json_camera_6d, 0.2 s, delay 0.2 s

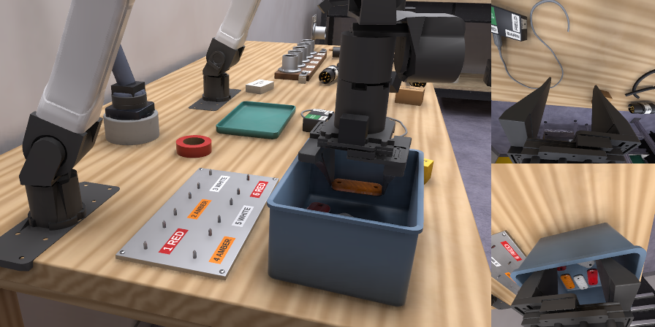R 147 23 602, 0 92 40, 93 15 -35, 64. L 252 -220 990, 1 91 42, 34 -40 85, 75. Camera 1104, 1 -92 -40
{"right": {"position": [0.147, 0.023, 0.602], "rotation": [0.379, -0.373, 0.847, 0.925, 0.153, -0.347], "gripper": 0.064}, "left": {"position": [0.252, -0.220, 0.990], "rotation": [-0.942, -0.132, 0.308, 0.335, -0.401, 0.853], "gripper": 0.075}}

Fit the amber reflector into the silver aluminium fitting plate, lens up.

{"right": {"position": [0.120, -0.040, 0.571], "rotation": [0.217, -0.394, 0.893, 0.976, 0.075, -0.204], "gripper": 0.054}, "left": {"position": [0.252, -0.220, 0.990], "rotation": [-0.942, -0.132, 0.308, 0.335, -0.401, 0.852], "gripper": 0.075}}
